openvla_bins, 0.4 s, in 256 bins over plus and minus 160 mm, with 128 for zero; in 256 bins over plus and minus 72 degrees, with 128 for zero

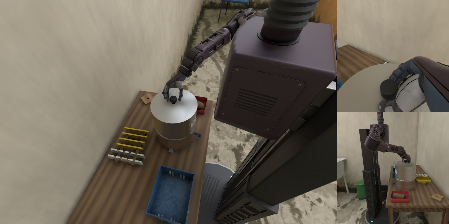R 25 -59 715, 4 97 23, -100 2 8, 40, tips 13 13 104, 17 65 105, 3 66 105, -10 66 102, -23 67 92. Base. Camera 810, -8 -63 -77

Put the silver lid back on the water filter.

126 105 108 127 128 128 213 128 117 128 128 139 128 128 139 128 128 139 128 128 138 126 128 128 128
